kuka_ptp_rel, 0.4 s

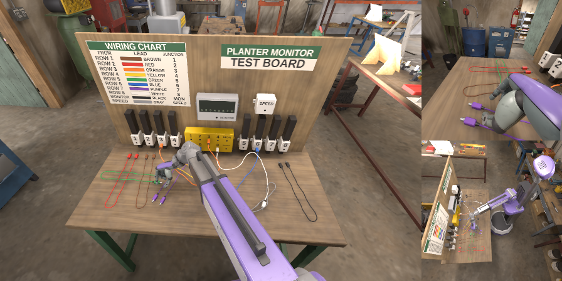R joints -12 80 125 47 -74 -42, 601 285 932, -44 29 -85, 59 81 -2, 14, tips 14 25 122, 15 71 123, 7 36 87, -9 32 79, -18 32 70. Torso joints 705. Base. Camera 38 156 1692, 72 -14 -67, -19 -98 0

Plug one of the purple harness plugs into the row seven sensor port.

PTP_REL {A1 -0.33, A2 -1.01, A3 5.3, A4 0.26, A5 -0.06, A6 -1.84}
